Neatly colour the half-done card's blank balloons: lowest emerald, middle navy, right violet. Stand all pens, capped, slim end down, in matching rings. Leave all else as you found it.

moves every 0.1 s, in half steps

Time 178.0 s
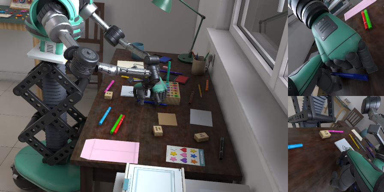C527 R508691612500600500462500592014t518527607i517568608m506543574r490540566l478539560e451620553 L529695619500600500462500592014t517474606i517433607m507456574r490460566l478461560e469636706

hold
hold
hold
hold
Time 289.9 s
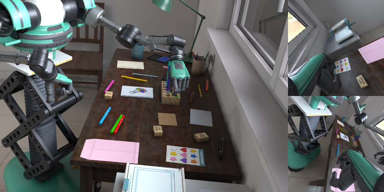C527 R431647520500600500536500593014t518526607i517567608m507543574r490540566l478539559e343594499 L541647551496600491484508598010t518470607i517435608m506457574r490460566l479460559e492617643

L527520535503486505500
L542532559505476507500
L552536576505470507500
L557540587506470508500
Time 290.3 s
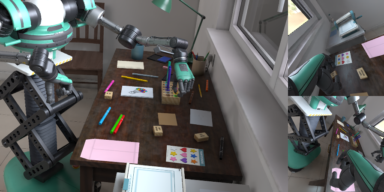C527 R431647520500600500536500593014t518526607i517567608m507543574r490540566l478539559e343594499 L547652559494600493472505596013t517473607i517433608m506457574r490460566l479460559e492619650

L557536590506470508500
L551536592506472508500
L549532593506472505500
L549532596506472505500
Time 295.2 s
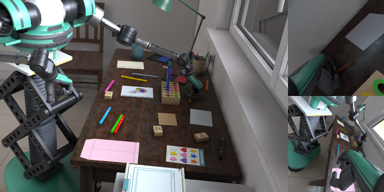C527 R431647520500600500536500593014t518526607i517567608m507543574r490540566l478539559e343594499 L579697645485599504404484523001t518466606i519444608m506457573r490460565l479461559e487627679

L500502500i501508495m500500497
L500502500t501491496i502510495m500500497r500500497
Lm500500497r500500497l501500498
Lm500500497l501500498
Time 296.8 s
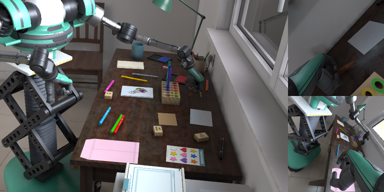C527 R431647520500600500536500593014t518526607i517567608m507543574r490540566l478539559e343594499 L579685644485599505404484524001t518466606i521445608m506455562r490458556l478459551e487624683

L476432466507502500500
L451438449509504499500
L427454436509504499500
L416472434506502498500
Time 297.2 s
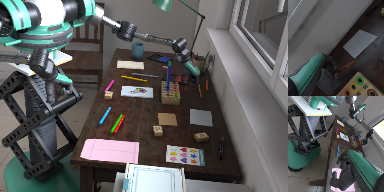C527 R431647520500600500536500593014t518526607i517567608m507543574r490540566l478539559e343594499 L569673634486598511404484525001t518466606i521445608m506455562r490458556l478458551e487623687

L407490431503502498500
L407498431502502496500e488512514
L406506434499502496500e489514508
L406514437499500496500e487518502
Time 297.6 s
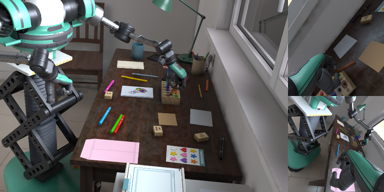C527 R431647520500600500536500593014t518526607i517567608m507543574r490540566l478539559e343594499 L551673620490599513404487526001t518466606i521445608m506455562r490458556l478458551e484626690

L404522438497500495500
L405526440497500495500
L408534443494498495500
L412540450491498494500
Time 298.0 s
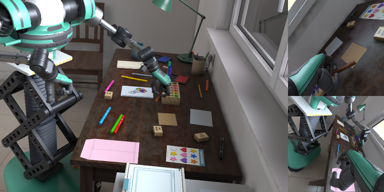C527 R431647520500600500536500593014t518526607i517567608m507543574r490540566l478539559e343594499 L532679608494599510403492525001t518466606i521445608m506455562r490458556l478458551e480631689

L425546460490498493500
L439548473488498494500
L458546486489498495500
L474542494490498497500t502491495r500499500
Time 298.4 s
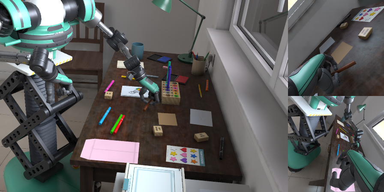C527 R431647520500600500536500593014t518526607i517567608m507543574r490540566l478539559e343594499 L521689603499600502403498524001t518466606i521445608m506455562r490458556l478458551e474637689

L487538499493498497500
L496534501
L500530500
L501524502
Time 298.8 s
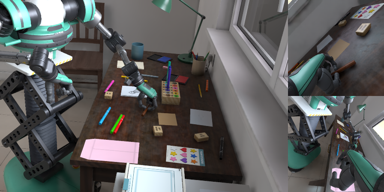C527 R431647520500600500536500593014t518526607i517567608m507543574r490540566l478539559e343594499 L520696603499600500403499523001t519466606i521445608m506455562r490457556l478458551e472640690

hold
L500504500
L500500500
hold
hold
L498500501
L500502503
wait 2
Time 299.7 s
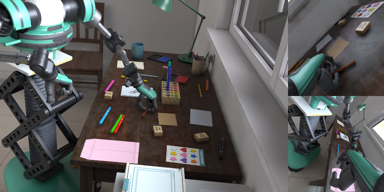C527 R431647520500600500536500593014t518526607i517567608m507543574r490540566l478539559e343594499 L520697603500600500403500523001t519466606i521445608m506455562r490457556l478458551e471640690

hold
L500504500t501495498i499506497
Lt500500501i500501500
Lt500501500i500499500
Lt500502500i500498500
Lt500503500i500497500
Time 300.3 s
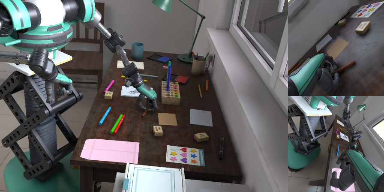C527 R431647520500600500536500593014t518526607i517567608m507543574r490540566l478539559e343594499 L520697603500600500403500523002t519467606i521444608m506455562r490457556l478458551e471640690

L498502501t500504501i500497500
Lt499509500i499489499m500501504r500502503l500501501
Lt499507501i498490499m500502507r500503504l501503503
Lt499503500m500501508r500502507l501502505
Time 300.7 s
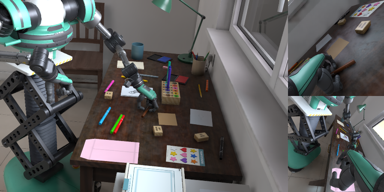C527 R431647520500600500536500593014t518526607i517567608m507543574r490540566l478539559e343594499 L520697603499600500403499523012t518473607i520437608m506456564r490458558l478459552e471640690

Li498498500m500501507
Li498500500m500500505r500500504
Ll500500502
Lr500500502
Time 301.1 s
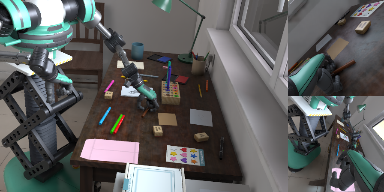C527 R431647520500600500536500593014t518526607i517567608m507543574r490540566l478539559e343594499 L520697603499600500403499523015t517474607i518432608m506457573r490460564l479461557e471640690

Lm500500501r500500502l500500502
hold
L500488500l500500502
L500468500
L497448490
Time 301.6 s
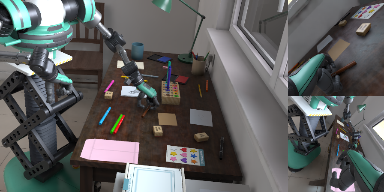C527 R431647520500600500536500593014t518526607i517567608m507543574r490540566l478539559e343594499 L520693603500600500403499523014t517474607i517432608m506457574r490460566l478461560e472640690

L493436473
L489446454499502498500l501500500
L485470442
L487496450
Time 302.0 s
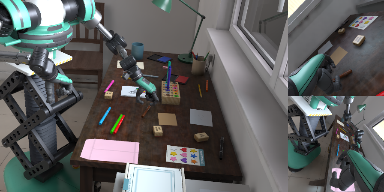C527 R431647520500600500536500593014t518526607i517567608m507543574r490540566l478539559e343594499 L518685593500600500403500524014t517474607i517432608m506457574r490460566l479461560e474641684

L494512475
L498516494
hold
hold
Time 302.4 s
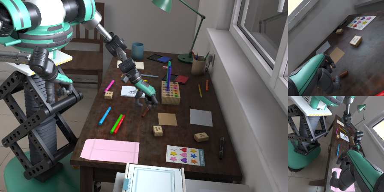C527 R431647520500600500536500593014t518526607i517567608m507543574r490540566l478539559e343594499 L517687591500600500403500524014t517474607i517432608m506457574r490460566l479461560e473642680

hold
L495508493500502500500e503498498
L492516489500504500500
L490526485500506500500
L492530486500506500500
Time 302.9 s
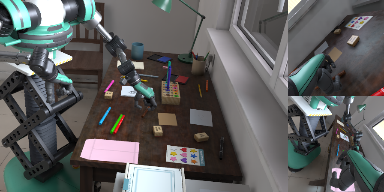C527 R431647520500600500536500593014t518526607i517567608m507543574r490540566l478539559e343594499 L516690590500600500403500526014t517474607i517432608m506457574r490460566l479461560e473643679

L495532489500506500500
L495528493
L496522498
L500516500
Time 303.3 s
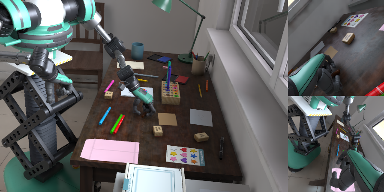C527 R431647520500600500536500593014t518526607i517567608m507543574r490540566l478539559e343594499 L515696588500600500404500528014t517474607i517432608m506457574r490460566l479461560e472644678

hold
L500502500
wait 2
L500500500
hold
L500502500
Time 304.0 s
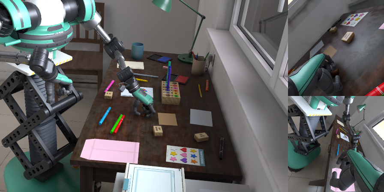C527 R431647520500600500536500593014t518526607i517567608m507543574r490540566l478539559e343594499 L515697588500600500404500528014t517474607i517432608m506457574r490460566l479461560e472644678

L500502500
L500502500
L500502500
hold
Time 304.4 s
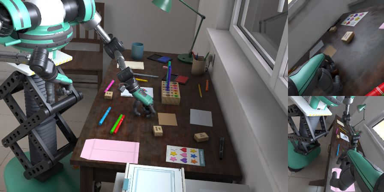C527 R431647520500600500536500593014t518526607i517567608m507543574r490540566l478539559e343594499 L515698588500600500404500528014t517474607i517432608m506457574r490460566l479461560e472645678

L498502501
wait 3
L500498500
Lt500497500i500503500
Lt500495500i500505500
hold
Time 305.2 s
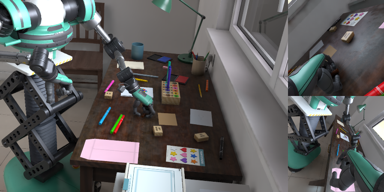C527 R431647520500600500536500593014t518526607i517567608m507543574r490540566l478539559e343594499 L515698588500600500404500528011t517472607i517435608m506457574r490460566l479461560e472645678

L500498500i501505500
Lt500498500i501505500
Li501505500
Lt500498500i500505500
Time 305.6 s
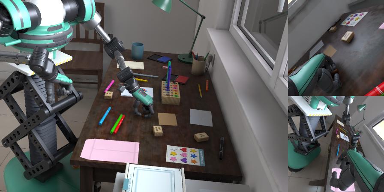C527 R431647520500600500536500593014t518526607i517567608m507543574r490540566l478539559e343594499 L515698588500600500404500528004t517468607i519440608m506457574r490460566l479461560e472645678

Lt500497500i500505500
Lt500501500i500501500
Lt500501499i500500499m500500499r500500499l500500499
hold
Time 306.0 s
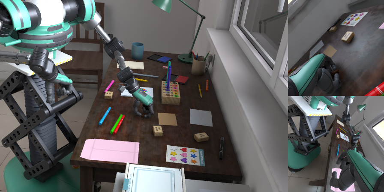C527 R431647520500600500536500593014t518526607i517567608m507543574r490540566l478539559e343594499 L515697588500600500404500528003t517468607i518442608m506457574r490460566l479461560e472645678

Lt500499499i500501499
Lm500500499r500500499l500500499
hold
hold
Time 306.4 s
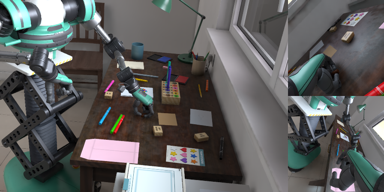C527 R431647520500600500536500593014t518526607i517567608m507543574r490540566l478539559e343594499 L515698588500600500404500528003t517468606i518442608m506457573r490460565l479461558e472645678

L501478502506502498500
L501456504509502496500
L504432509515500494500
L506422518518498494500
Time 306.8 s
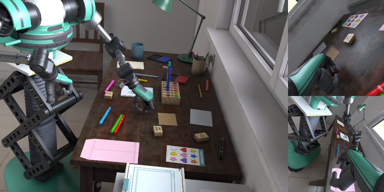C527 R431647520500600500536500593014t518526607i517567608m507543574r490540566l478539559e343594499 L515690589502600506404500529003t517468606i518442608m506457573r490460564l479461558e474643677

L510418527518498494500
L511422536518500494500e526472506
L511426539518500494500e527470507
L511424536518500494500
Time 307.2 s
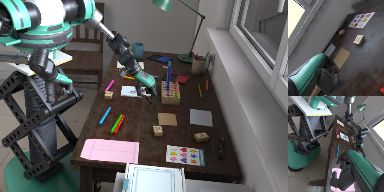C527 R431647520500600500536500593014t518526607i517567608m507543574r490540566l478539559e343593499 L517676595506598517404501529003t517468606i518442608m506457573r490460564l479461558e479638678

L508420521519500496500
L503416508519500496500
L499428498517500496500
L499448498512498496500
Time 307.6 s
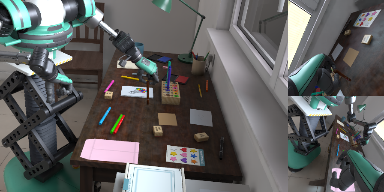C527 R431647520500600500536500593014t518526607i517567608m507543574r490540566l478539559e343594499 L518658599509595530404500529003t517468606i518442608m506457573r490460564l479461558e484634674

L500472500508498497500
hold
hold
hold
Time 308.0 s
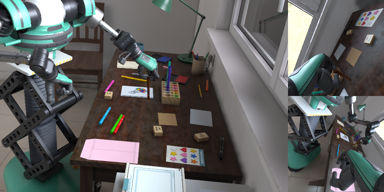C527 R431647520500600500536500593014t518526607i517567608m507543574r490540566l478539559e343594499 L518654599510594533404500529003t517468606i518442608m506457573r490460564l479461558e485633671

hold
hold
hold
L500502500
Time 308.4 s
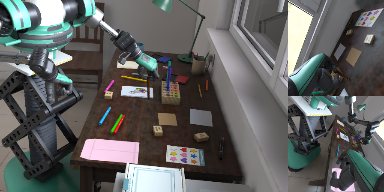C527 R431647520500600500536500593014t518526607i517567608m507543574r490540566l478539559e343594499 L518654599510594533404500529003t517468606i518442608m506457573r490460564l479461558e485633671

hold
hold
hold
hold
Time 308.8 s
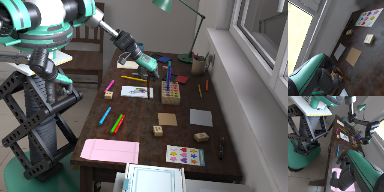C527 R431647520500600500536500593014t518526607i517567608m507543574r490540566l478539559e343594499 L518655599510594533404500529003t517468606i518442608m506457573r490460564l479461558e485633671

hold
hold
hold
hold
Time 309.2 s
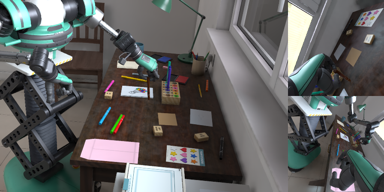C527 R431647520500600500536500593014t518526607i517567608m507543574r490540566l478539559e343594499 L518655599510594533404500529003t517468606i518442608m506457573r490460564l479461558e485633671

hold
hold
hold
hold
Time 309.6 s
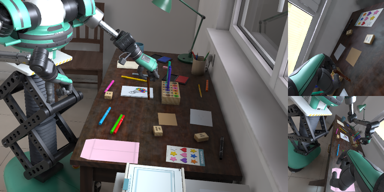C527 R431647520500600500536500593014t518526607i517567608m507543574r490540566l478539559e343594499 L518655599510594533404500529003t517468606i518442608m506457573r490460564l479461558e485633671

L500486500
L501468502498500501500t501497500i501503499
L509442509491502501500t501494498i501506497m500500497r500499498l500499498
L517426520482502503500t501491496i502509495r500500497l501499497e511476526
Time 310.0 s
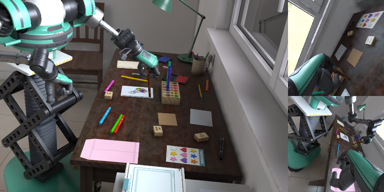C527 R431647520500600500536500593014t518526607i517567608m507543574r490540566l478539559e343594499 L519649600510595531404500529002t518467606i519443607m506457572r490460564l479461558e486631671

L532420538476502505500t500492496i501507496m500500497
L547426552475502506500t500495498i501505498m500500497r500500497l501499498
L557436563476502505500t500497499i500504499m500500497r500500497l500500498
L562442566478502503500t501496498i501505498m500500497l500500498
